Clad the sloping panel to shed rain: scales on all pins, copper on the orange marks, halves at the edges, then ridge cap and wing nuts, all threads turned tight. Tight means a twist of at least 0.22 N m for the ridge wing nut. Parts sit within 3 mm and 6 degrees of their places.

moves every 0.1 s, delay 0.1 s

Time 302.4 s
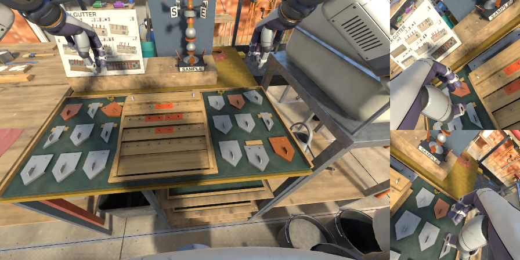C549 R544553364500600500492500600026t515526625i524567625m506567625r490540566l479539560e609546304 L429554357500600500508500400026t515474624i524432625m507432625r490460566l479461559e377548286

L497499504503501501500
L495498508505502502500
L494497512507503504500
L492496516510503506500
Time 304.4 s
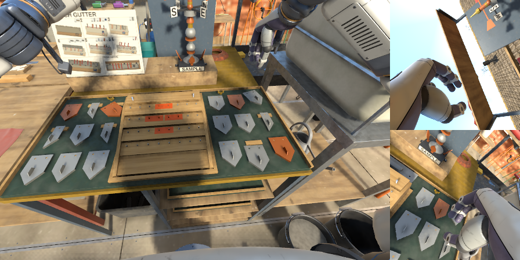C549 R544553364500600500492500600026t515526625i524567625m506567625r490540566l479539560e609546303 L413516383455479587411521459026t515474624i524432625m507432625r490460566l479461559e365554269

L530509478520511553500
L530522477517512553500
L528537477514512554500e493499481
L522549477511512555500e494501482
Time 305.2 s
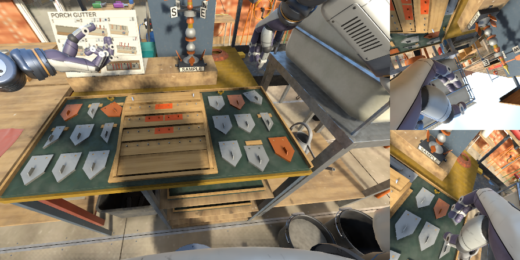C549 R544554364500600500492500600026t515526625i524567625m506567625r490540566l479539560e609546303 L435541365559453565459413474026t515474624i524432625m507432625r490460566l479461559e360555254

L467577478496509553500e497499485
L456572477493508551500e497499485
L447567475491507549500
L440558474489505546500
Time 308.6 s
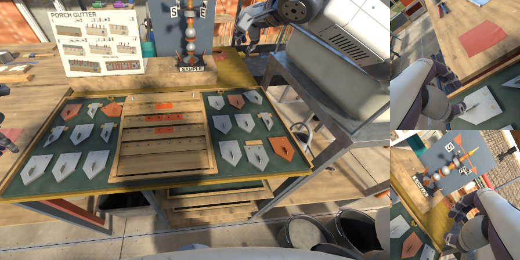C549 R535546377513588545455464582026t515526625i524567625m506567625r490540566l479539560e610544303 L352602318493599514600506507026t515474624i524432625m507432625r490460566l479461559e356553233

R473481507529478482500e503497497
R471481504530477481500e503497497
R470482500531477481500e503499497
R469485497532477480500e503499497
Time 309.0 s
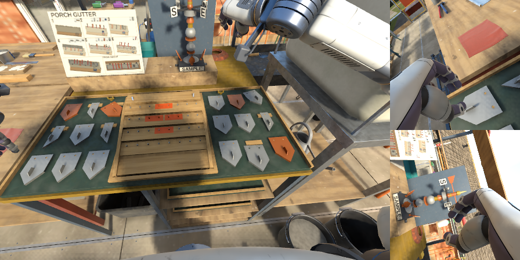C549 R525537382513560579424454546026t515526625i524567625m506567625r490540566l479539560e611543302 L352602318493599514600506507026t515474624i524432625m507432625r490460566l479461559e356553233

R469490495532477480500e503499497
R471496494531477481500e503501497
R474504494528477481500e504503497
R477514494526477481500e504503497
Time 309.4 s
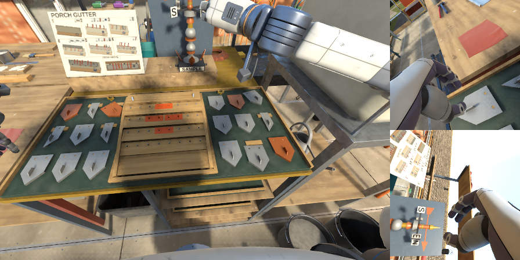C549 R510531381492514599404472496026t515526625i524567625m506567625r490540566l479539560e612543301 L352602318493599514600506507026t515474624i524432625m507432625r490460566l479461559e356553233

R481524494522477481500e503504498
R484536492519477480500
R486545488516475478500
R486554480513473475500e499500501
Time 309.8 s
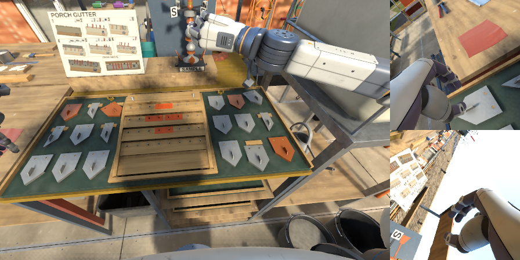C549 R503539378465492593406500465026t515526625i524567625m506567625r490540566l479539560e613544300 L352602318493599514600506507026t515474624i524432625m507432625r490460566l479461559e356553233

R486559471511471473500e497500503
R486565462509469471500e492499507
R488565452509465469500e491495508
R492563445508463467500e488492510
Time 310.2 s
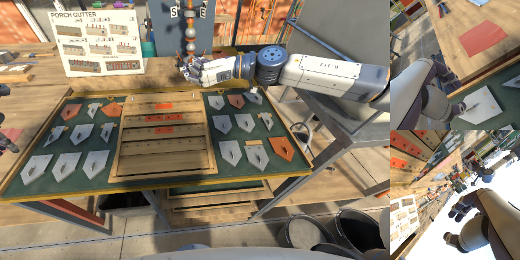C549 R495566364425500567440543433026t515526625i524567625m506567625r490540566l479539560e611544302 L352602318493599514600506507026t515474624i524432625m507432625r490460566l479461559e356553233

R498560440508462466500e483490513
R506556439508462465500e482488513
R515550443509462464500e479486514
R524543451510464463500e477485514
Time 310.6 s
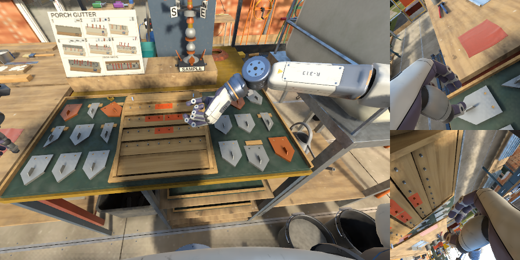C549 R494589341409530529497565424026t515526625i524567625m506567625r490540566l479539560e606542305 L352602318493599514600506507026t515474624i524432625m507432625r490460566l479461559e356553233

R531535462511466464500e477486513
R535527472512468464500e477484512
R537519483512472466500e476484511
R538511492513475467500e478484509
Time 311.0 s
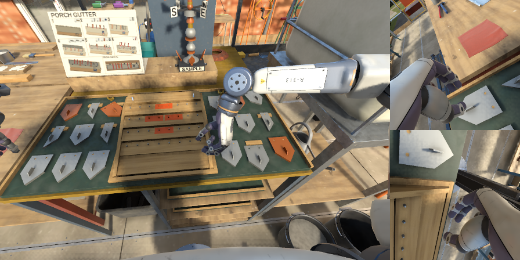C549 R509607323433574495567557452026t515526625i524567625m506567625r490540566l479539560e596534311 L352602318493599514600506507026t515474624i524432625m507432625r490460566l479461559e356553233

R536504499513478469500e478486508
R532498505513481472500e479487507
R528493508513483475500e481487505
R523490509512486478500e483488504
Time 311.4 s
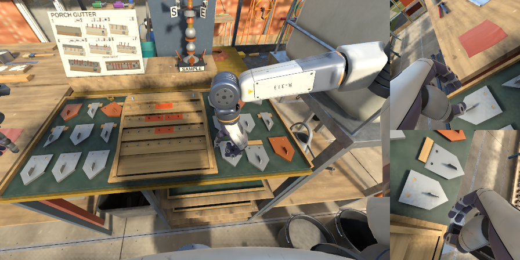C549 R523609323466594495593532481026t515526625i524567625m506567625r490540566l479539560e590531313 L352602318493599514600506507026t515474624i524432625m507432625r490460566l479461559e356553233

R519488509511488480500e484491504
R514488509510491483500e487493504
R511489509509493486500e489495503
R508491507507494490500e492494501
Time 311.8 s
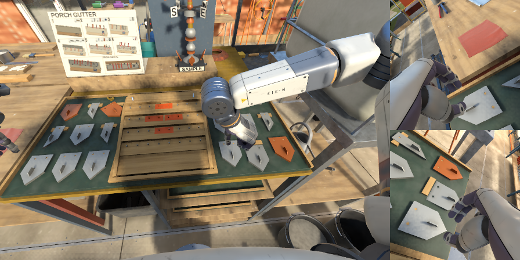C549 R533605328494600507600506500026t515526625i524567625m506567625r490540566l479539560e585527315 L352602318493599514600506507026t515474624i524432625m507432625r490460566l479461559e356553233

R506493505505496493500e494497501
R503495503503498495500
hold
hold
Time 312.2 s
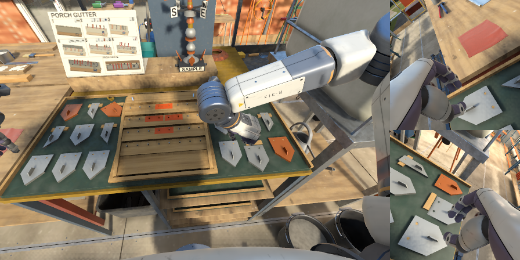C549 R536602330505599514600494507026t515526625i524567625m506567625r490540566l479539560e582525315 L352602318493599514600506507026t515474624i524432625m507432625r490460566l479461559e356553233

R500517500501500500500e493499502 L500518500
R500534500e488505506 L500534500
R500539500e488513508 L500540500
R500531501e493515507 L499532501
